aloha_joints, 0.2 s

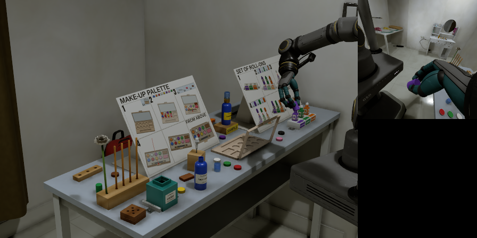R joints 53 33 53 98 10 96 -83, 337 12 275, -58 -6 -81, -11 99 0, 13, tips 13 27 104, 17 52 105, 3 53 105. Torso joints 561. Base. Camera -659 1100 739, 79 -51 -34, -54 -84 0
[0.919, 0.571, 0.922, 1.713, 0.179, 1.677, -1.443, 0.16, 0.013, 0.027, 0.104, 0.017, 0.052, 0.105, 0.003, 0.053, 0.105, 0.561, 0.000, 0.000, 0.000]

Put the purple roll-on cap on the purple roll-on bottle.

[0.919, 0.571, 0.922, 1.713, 0.179, 1.677, -1.443, 0.00, 0.014, 0.044, 0.098, 0.017, 0.041, 0.101, 0.004, 0.047, 0.102, 0.561, 0.014, -0.063, 0.035]
